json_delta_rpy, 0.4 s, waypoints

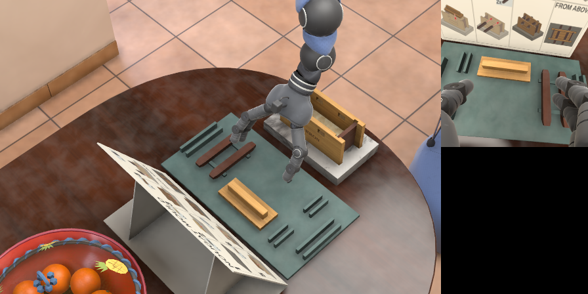R 884 60 118, 57 17 -80, 37 -93 6, 132, tips 0 -78 177, 15 76 179, -15 76 179. Camera 1317 983 1469, -21 -58 -79, -92 39 -5

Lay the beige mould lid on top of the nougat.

{"arm": {"position": {"x": 52.3, "y": 43.9, "z": -27.1}, "rotation": {"roll": 4.3, "pitch": -12.8, "yaw": 1.7}, "grip": 0.87, "thumb": {"thumb_x": 0.0, "thumb_y": -0.1, "thumb_z": -0.5}, "index": {"index_x": 0.0, "index_y": -0.1, "index_z": -0.2}, "middle": {"middle_x": 0.0, "middle_y": -0.4, "middle_z": -0.2}}}
